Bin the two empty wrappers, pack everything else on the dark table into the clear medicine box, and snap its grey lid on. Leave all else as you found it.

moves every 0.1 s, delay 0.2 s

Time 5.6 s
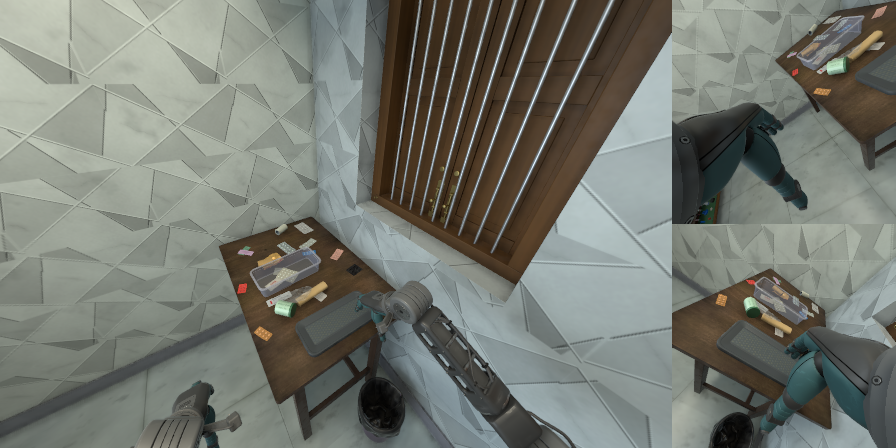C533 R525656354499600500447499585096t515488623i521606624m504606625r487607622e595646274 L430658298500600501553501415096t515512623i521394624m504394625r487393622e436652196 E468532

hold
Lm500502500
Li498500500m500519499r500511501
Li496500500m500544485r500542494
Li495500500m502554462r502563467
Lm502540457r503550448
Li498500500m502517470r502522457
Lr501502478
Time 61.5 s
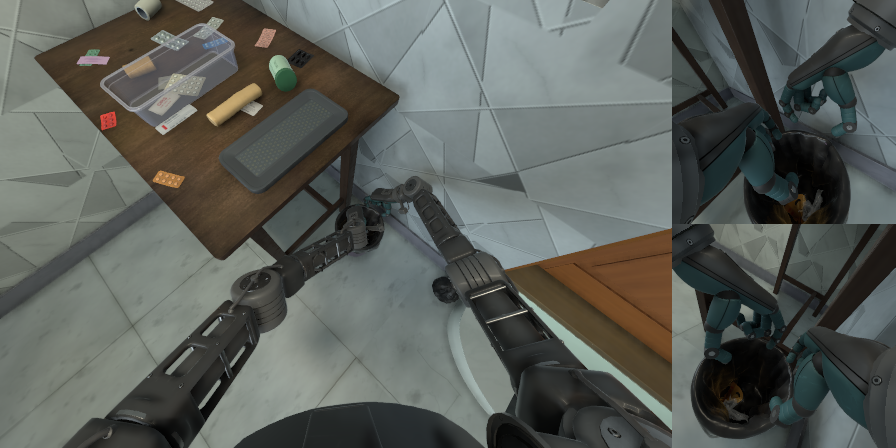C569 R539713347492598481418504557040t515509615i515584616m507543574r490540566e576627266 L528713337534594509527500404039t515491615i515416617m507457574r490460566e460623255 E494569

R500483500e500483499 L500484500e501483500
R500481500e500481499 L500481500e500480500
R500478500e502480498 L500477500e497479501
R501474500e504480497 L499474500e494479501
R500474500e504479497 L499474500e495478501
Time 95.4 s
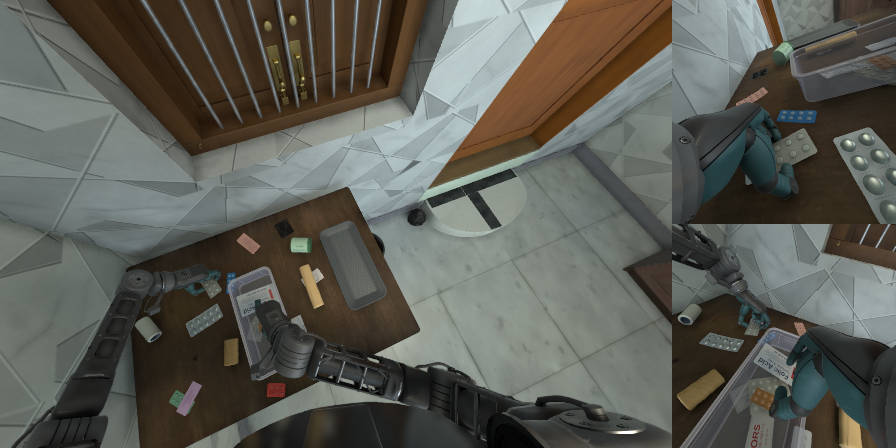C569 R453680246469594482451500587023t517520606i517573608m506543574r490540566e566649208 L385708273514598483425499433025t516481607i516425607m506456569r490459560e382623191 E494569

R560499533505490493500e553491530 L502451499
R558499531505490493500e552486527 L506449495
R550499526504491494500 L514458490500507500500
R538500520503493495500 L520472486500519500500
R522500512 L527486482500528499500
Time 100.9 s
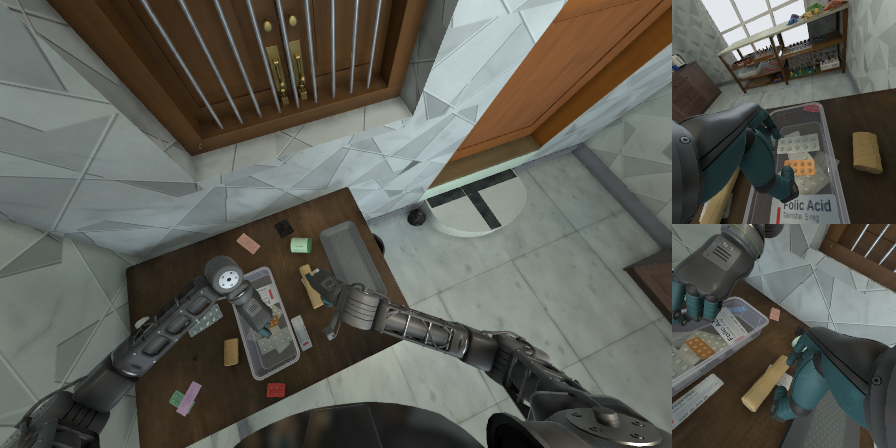C569 R485680262484598487436500577023t517520606i517573608m506543574r490540566e596641223 L439684247486598483419499559030t516484607i516422608m506456574r490460566e380622200 E494569

L480500546500468500500
L479500546501468501500
L479501546501468501500
L479501545501468501500
L480500545500468500500
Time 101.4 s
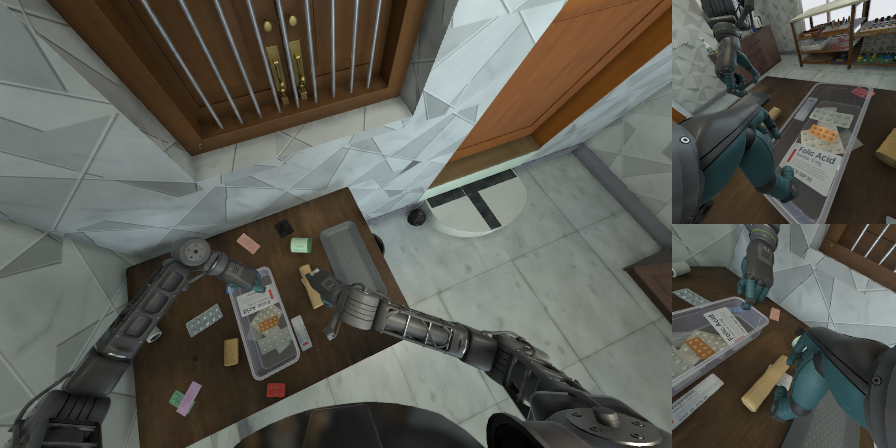C569 R485680262485598487436500577023t517520606i517573608m506543574r490540566e596641223 L429684270497597478400498508030t516484607i516422608m506456574r490460566e381623203 E494569

L479500545501468500500
L479501545501468501500
L480501545501468501500
L480500545500468501500
L481502542501468500500
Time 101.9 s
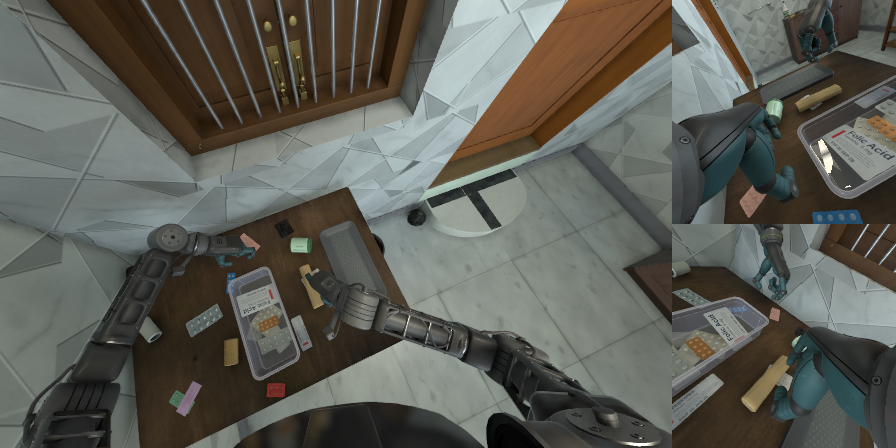C569 R485680262485598487436500577023t517520606i517573608m506543574r490540566e596641223 L419684293509597479412498453030t516484607i516422608m506456574r490460566e384625207 E494569

L484506536501468501500
L488516527501475501500
L491530520500487501500
L495536513
L498533506
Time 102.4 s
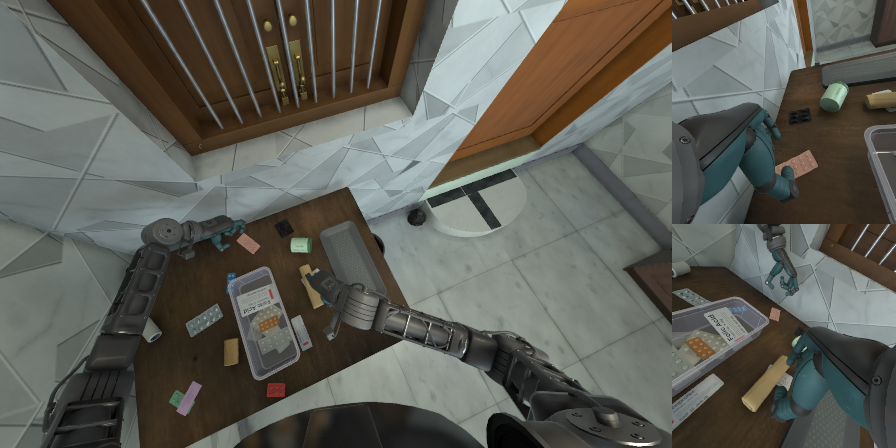C569 R485680262485598487436500577023t517520606i517573608m506543574r490540566e596641223 L412690310517597485441498419030t516484607i516422608m506456574r490460566e389629211 E494569

L500523500
L500512498
hold
hold
hold
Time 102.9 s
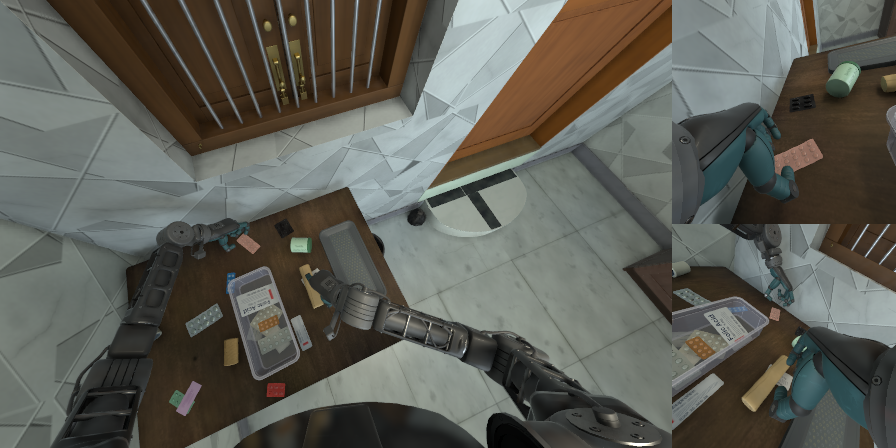C569 R485680262485598487436500577023t517520606i517573608m506543574r490540566e596641223 L411700312517598486441498419030t516484607i516422608m506456574r490460566e393631214 E494569

L504506499
L508512499
L512517499
L511519499
L507519500
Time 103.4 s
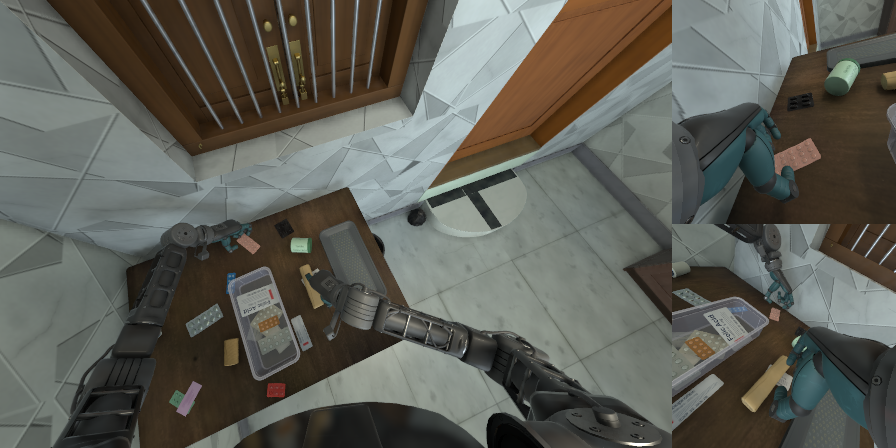C569 R485680262485598487436500577023t517520606i517573608m506543574r490540566e596641223 L415705311517598486441498419030t516484607i516422608m506456574r490460566e394632215 E494569

L503517500
L500514500
L500512500t501496500i500505500
L500509500t501495500
L500505500t501496499i501505500
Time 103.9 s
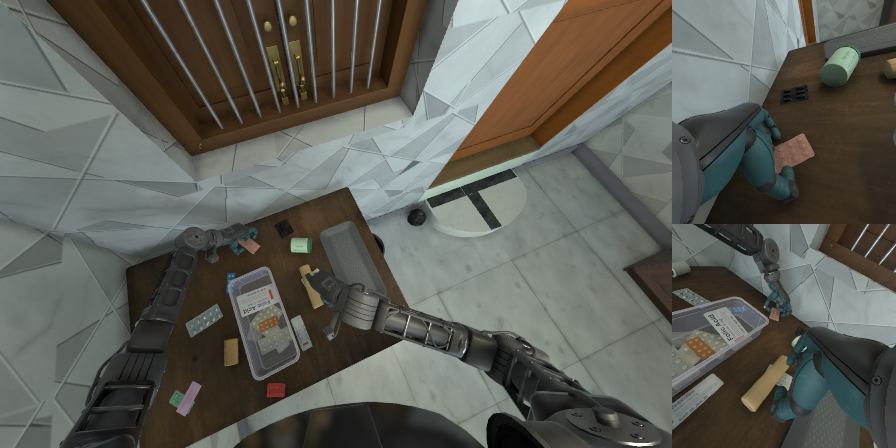C569 R485680262485598487436500577023t517520606i517573608m506543574r490540566e596641223 L416712311517598486441498419028t516483607i516423608m506456574r490460566e398634217 E494569

L499505498t500496499i500505500
L500505497t500497500
Lt499501500i499500500
Lt499499500i500502500m500500499r500500498
Lm500500497r500500497
hold
Lm500500497r500500497
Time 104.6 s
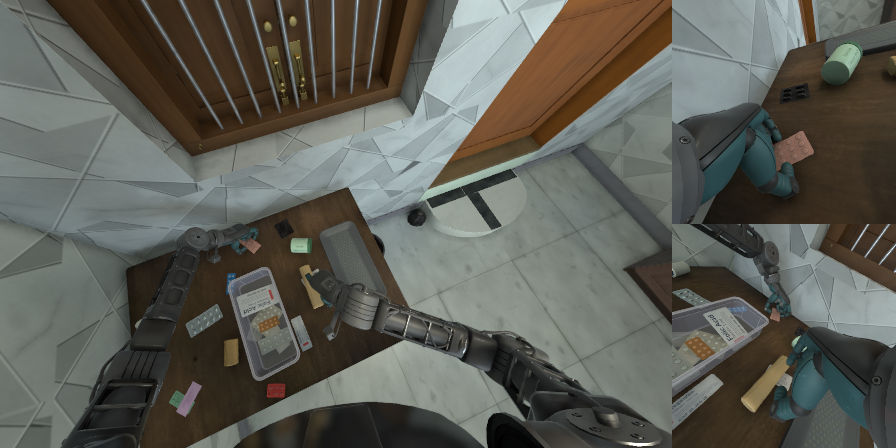C569 R485680262485598487436500577023t517520606i517573608m506543574r490540566e596641223 L416712312517598486441499419023t517480606i517428606m506456573r490460565e399635217 E494569

L499503497
L499500497m500500497r500499498
L499494497t500498500
L499484498i500503500r500499499
L500471500500506500500
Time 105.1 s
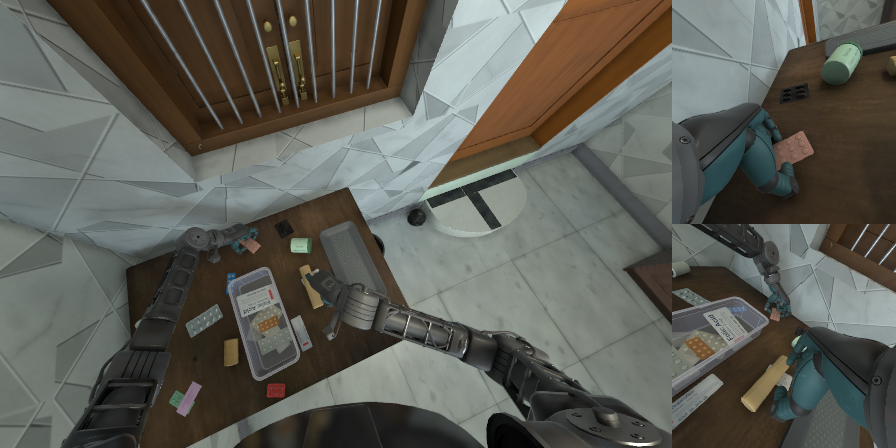C569 R485680262485598487436500577023t517520606i517573608m506543574r490540566e596641223 L416712312517598486441498419022t516480606i517428607m506456569r490459561e398634217 E494569

L500460502500517499500
L501454501500526499500
L502454498500531499500
L506461489500532500500
L510470478499533500500
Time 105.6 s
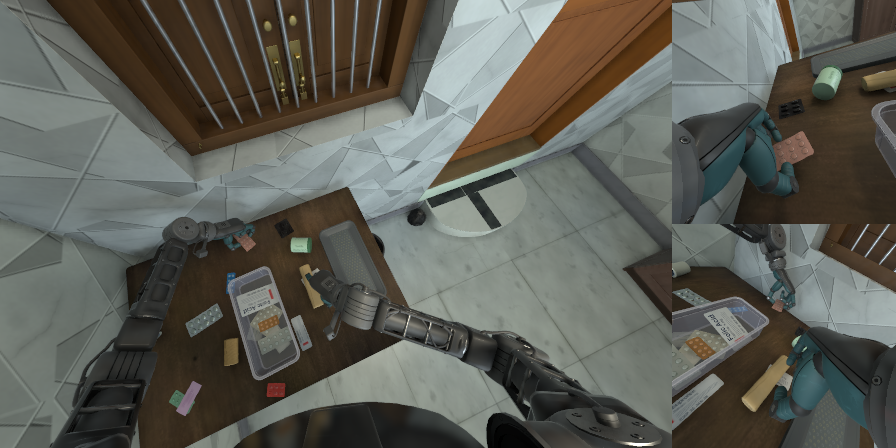C569 R485680262484598487436500577023t517520606i517573608m506543574r490540566e596641223 L416695311513598483423499436022t517480607i517428608m506456568r490458560e392629220 E494569

L515480464499532500500
L519489452499532499500
L522497443499532499500
L524500440499532499500
L525500440499532499500
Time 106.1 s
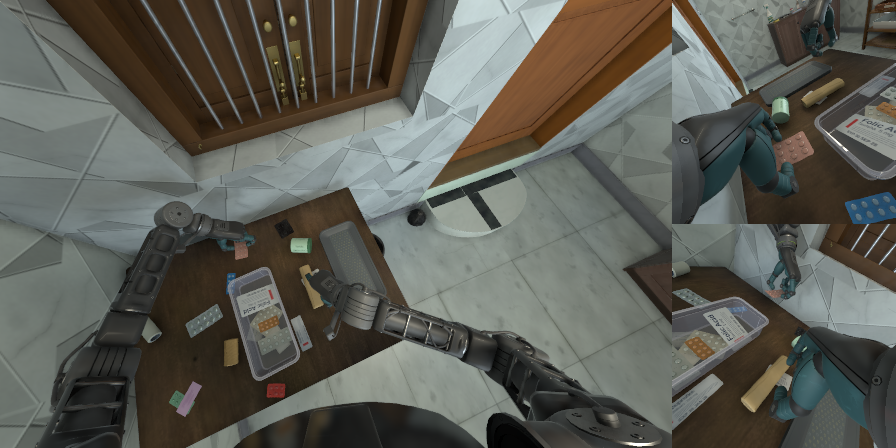C569 R485680262484598487436500577023t517520606i517573608m506543574r490540566e596641223 L423684292500598478400498493022t517480607i517428608m506456568r490458560e387625217 E494569

L524500440499533499500
L524500439499533500500
L524501439500532500500
L524500439499532500500
L524500439499532499500
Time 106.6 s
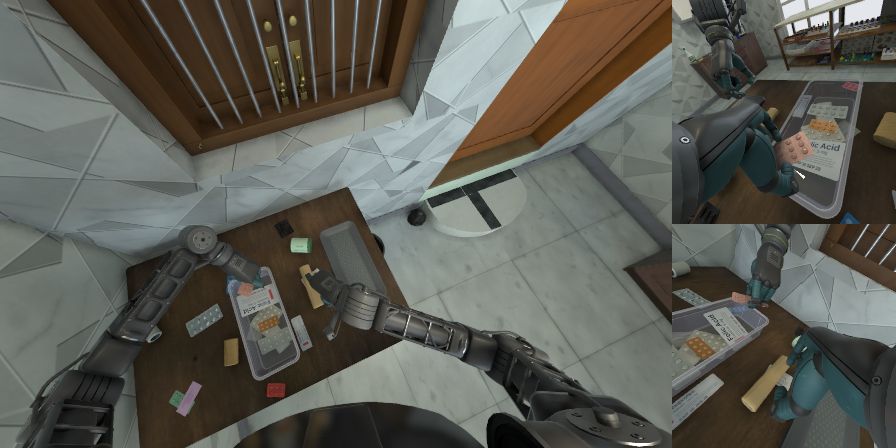C569 R485680262485598487436500577023t517520606i517573608m506543574r490540566e596641223 L435684262488598482412498547022t517480607i517428608m506456568r490458560e382623207 E494569

L524500440499532499500
L523500441499531500500
L520499449500527500500
L515499461500520500500
L509500477499512500500
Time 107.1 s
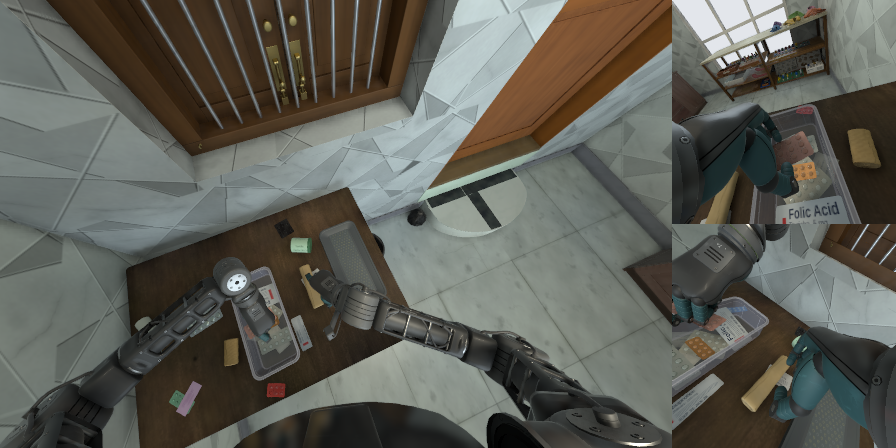C569 R485680262485598487436500577023t517520606i517573608m506543574r490540566e596641223 L445684235480597489445498583022t517480607i517428608m506456568r490458560e382623202 E494569

L504500490
hold
hold
hold
L500510500
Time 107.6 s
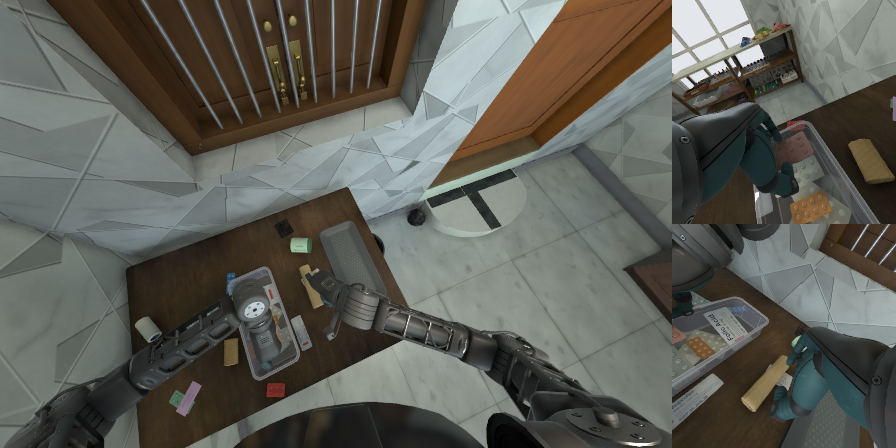C569 R485680262485598487436500577023t517520606i517573608m506543574r490540566e596641223 L448684227479597492458498591022t517480607i517428608m506456568r490458560e382624201 E494569

L499521501
L500534500e509509496
L500540500e511511496
L501539499
L500532500
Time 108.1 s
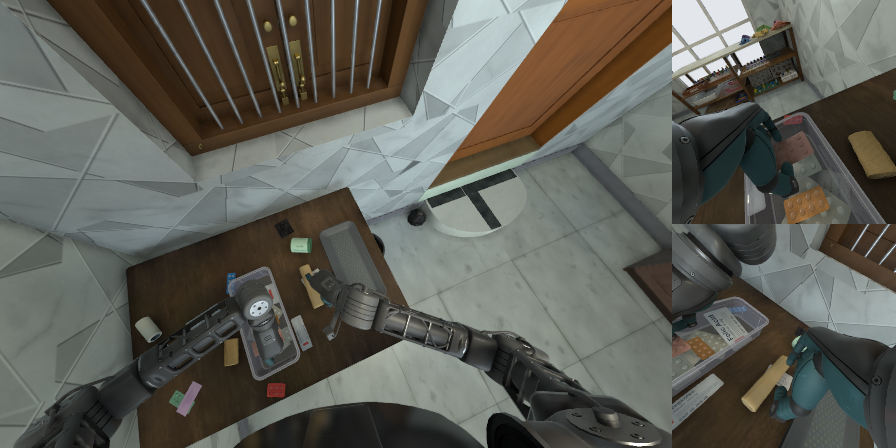C569 R485680262485598487436500577023t517520606i517573608m506543574r490540566e596641223 L448697227479597491457499590022t517480607i517428608m506456568r490458560e386627200 E494569

L500524500
L500518500
L500511500t500499500i500501500
L499505500t500501500i500499500
L500501500t499503500i500497500
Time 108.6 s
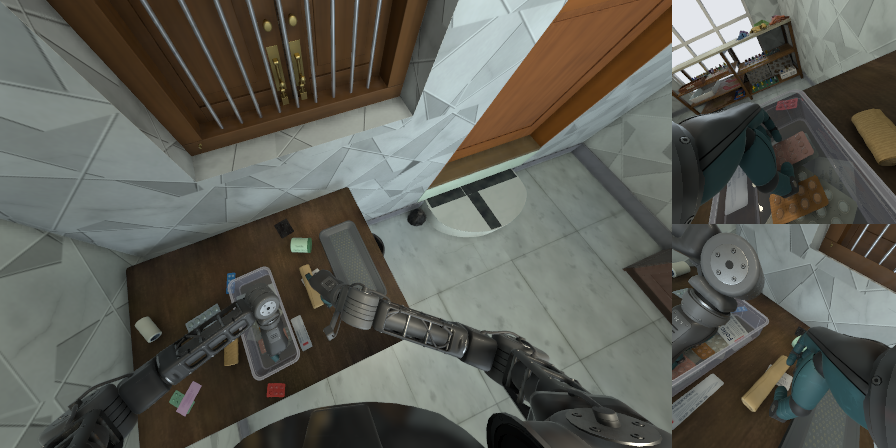C569 R485680262485598487436500577023t517520606i517573608m506543574r490540566e596641223 L448707227479597492457499590022t517480607i517428608m506456568r490458560e389630200 E494569

Lt499504500i499496500
Li500496500m500500503r500501503
L500500500t500501500i500498500m500500505r500501504
Lm500500505r500501504
hold
